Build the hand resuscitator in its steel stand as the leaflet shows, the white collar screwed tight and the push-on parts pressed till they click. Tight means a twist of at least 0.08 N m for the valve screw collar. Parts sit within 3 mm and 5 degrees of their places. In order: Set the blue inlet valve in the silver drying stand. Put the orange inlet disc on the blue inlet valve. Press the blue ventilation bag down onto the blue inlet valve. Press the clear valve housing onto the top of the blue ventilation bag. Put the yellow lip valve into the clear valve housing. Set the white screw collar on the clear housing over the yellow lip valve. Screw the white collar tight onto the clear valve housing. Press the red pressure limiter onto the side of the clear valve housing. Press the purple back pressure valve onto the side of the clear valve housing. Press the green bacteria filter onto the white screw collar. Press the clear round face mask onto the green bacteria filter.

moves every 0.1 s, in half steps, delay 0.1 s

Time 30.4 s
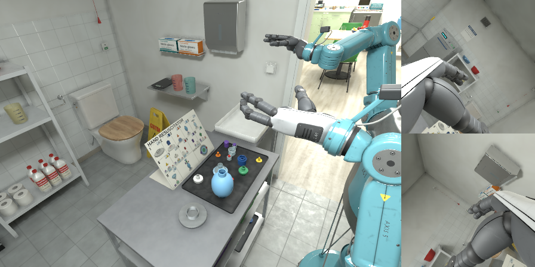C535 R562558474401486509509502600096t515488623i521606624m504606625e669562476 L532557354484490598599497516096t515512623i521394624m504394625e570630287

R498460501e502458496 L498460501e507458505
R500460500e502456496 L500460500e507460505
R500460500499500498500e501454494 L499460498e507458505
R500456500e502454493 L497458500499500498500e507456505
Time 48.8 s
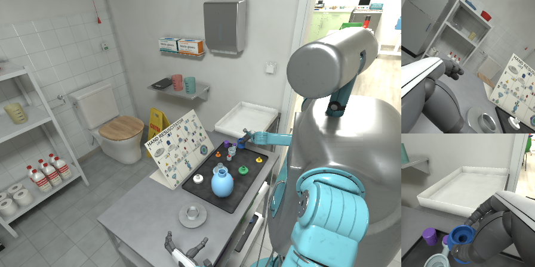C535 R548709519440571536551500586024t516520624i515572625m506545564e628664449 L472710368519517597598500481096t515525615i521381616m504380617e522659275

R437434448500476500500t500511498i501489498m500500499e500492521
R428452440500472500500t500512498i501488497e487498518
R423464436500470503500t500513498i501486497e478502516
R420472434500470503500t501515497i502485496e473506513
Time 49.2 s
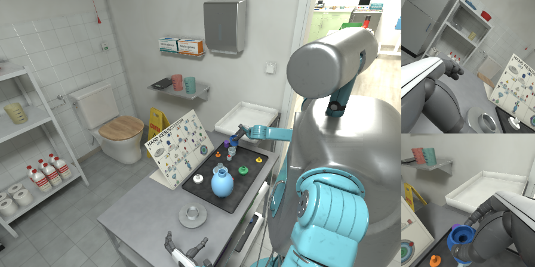C535 R532695505433571522532500595023t515520624i515572625m506545563e627662454 L472710368519517597598500481096t515525615i521381616m504380617e522659275

R420476434500470500500t500510498i501490498m500500499e464508514
R420476434500470500500t500506499i501494499e460508516
R421476432500468500500t500508499i501492499
R421478432500468500500t500510498i501491498
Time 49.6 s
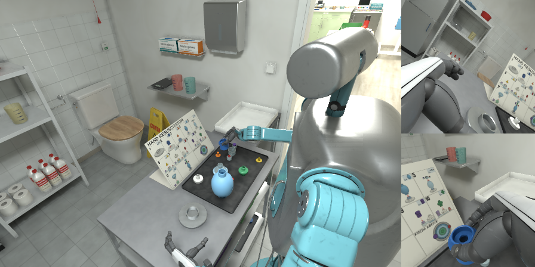C535 R514690490430571507510499600023t515520624i515572625m506545562e618664457 L472710368519517597598500481096t515525615i521381616m504380617e522659275

R422484428499470502500t500511498i501489498
R426488423499470502500t500509498i501491498e452508506
R434496417500468500500t500508499i501492499
R441504415500468500500t500509498i502491498
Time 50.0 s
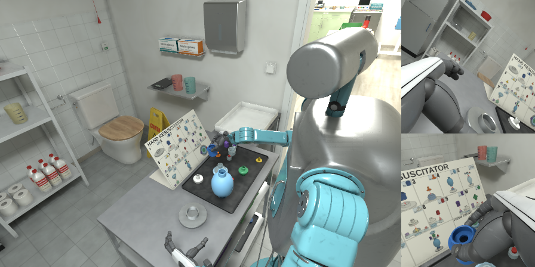C535 R498688473430571491487499599023t515521624i515572625m506545562e607667457 L472710368519517597598500481096t515525615i521381616m504380617e522659275

R445512410499468502500t500508499i501492499
R451518407499468502500t500506499i501494499e467508490
R458524405500468500500t500507499i501493499m500500501e469506489
R463526405500470500500t500509498i501491498e469508484
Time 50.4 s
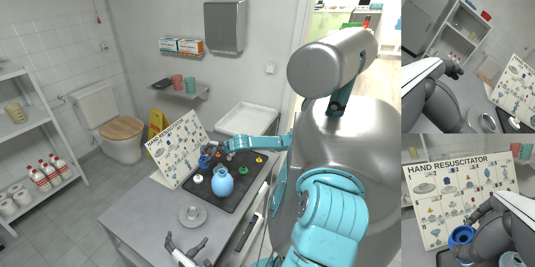C535 R489691455433571477467499594023t515520624i515572626m506545562e602668455 L472710368519517597598500481096t515525615i521381616m504380617e522659275

R463528405500470500500t500510498i501490498e469508481
R463530405498470499500t500512498i501488497e464508480
R463530405498470499500t500513498i501487497m500500499e463506479
R463534408500470500500t501515497i502486496e460506479
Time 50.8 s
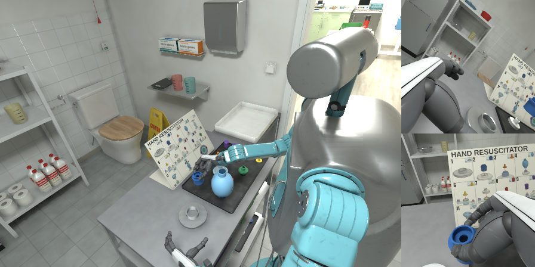C535 R481697434441571463447500585023t515520624i515572625m506545563e594670451 L472710368519517597598500481096t515525615i521381616m504380617e522659275

R467542413499472502500i502486497e461504477
R470548421499476502500e464504477
R477554441500482500500
R486560461500488500500
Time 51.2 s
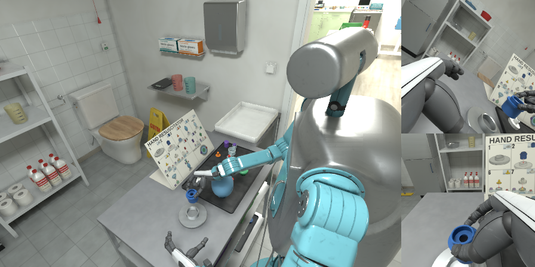C535 R474708415449571452431500572023t515521624i516572625m506545562e585671444 L472710368519517597598500481096t515525615i521381616m504380617e522659275

R493556481500492500500
R498546493
R500526500t501512498i501488497
R500510500t500507499i500492499
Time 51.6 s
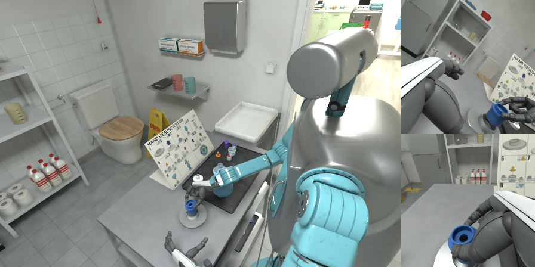C535 R473717412451571450428500570023t515521624i516572625m506545562e583672441 L472710368519517597598500481096t515525615i521381616m504380617e522659275

Rt500506499i500493499m500500501
hold
R502500501499500502500
R503502503493500505500m500500501
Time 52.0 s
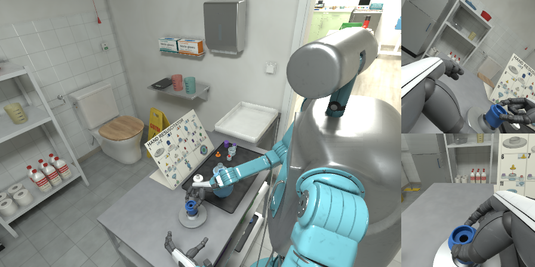C535 R473718412451571450428500570023t515521624i515572625m506545563e583672441 L472710368519517597598500481096t515525615i521381616m504380617e522659275

R504506501489500509500
R504510501490500512500
R504512501491500511500
R503516500495500506500
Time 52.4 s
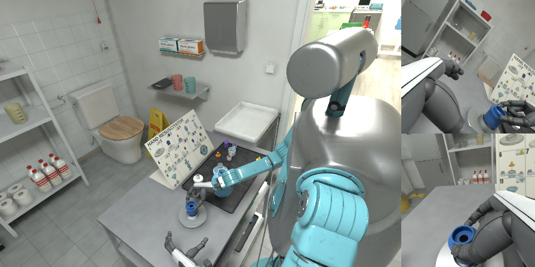C535 R474720412446563445428500570023t515521624i515572625m506545564e586673439 L472710368519517597598500481096t515525615i521381616m504380617e522659275

R500520500
R500524500
R500522500
R500514500
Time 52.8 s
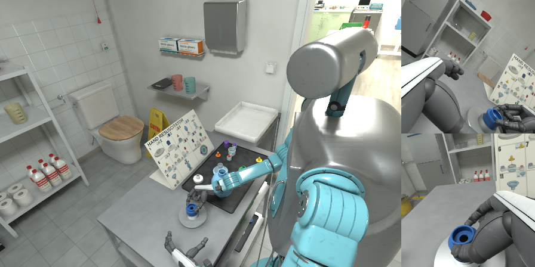C535 R474723412445562444428499570023t515521624i515572625m506545564e586673437 L472710368519517597598500481096t515525615i521381616m504380617e522659275

hold
hold
Rt500505499i501495499
Rt500502500i500498500
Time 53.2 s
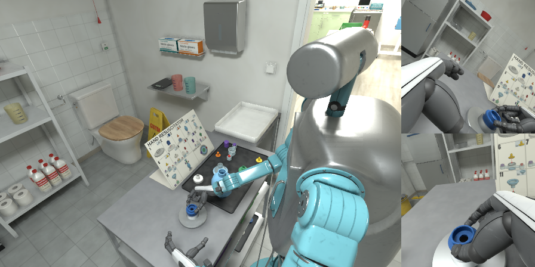C535 R474725412445562444428499570023t515520624i515572625m506545564e585674436 L472710368519517597598500481096t515525615i521381616m504380617e522659275

Rt500499500i500501500
Rt500499500i500501500
Rt500498500i500502500
Rt500497500i500503500
Rt500494500i500507500m500500502
Ri500507500m500499505
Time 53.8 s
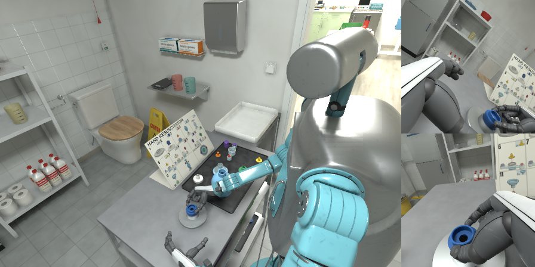C535 R474725412445562444428499570028t515517624i515575626m506545564e585674436 L472710368519517597598500481096t515525615i521381616m504380617e522659275

Rt500497500i500504500m500500506
Rt499500500i500501500m500500506
R502496501t500501500i500499500m500499505
R503474503
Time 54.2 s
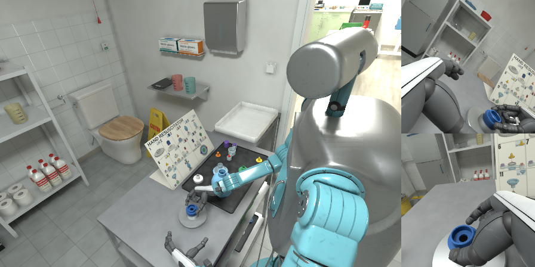C535 R474725412445562444428499570034t515513624i515580626m506544570e585674436 L472710368519517597598500481096t515525615i521381616m504380617e522659275

R506448508500502500500t500503500i500497500m500500502e515494537
R513422519500504500500t500509500i500492500
R521406531498506499500t500501500i500498500
R529410549498510499500t501505499i501494499m500500499
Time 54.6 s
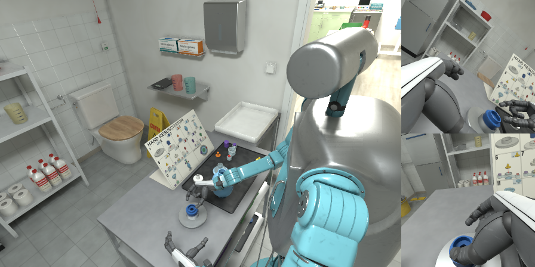C535 R475714414444562445430499571028t515517624i515577626m506544574e588673442 L472710368519517597598500481096t515525615i521381616m504380617e522659275

R533422566500512500500t500501500i500497500m500500501
R539444581501516498500t500503500i500495500m500500501e543480551
R542464592501518498500t500503500i500496500e548478549
R543480598501518498500t500504500e550478543
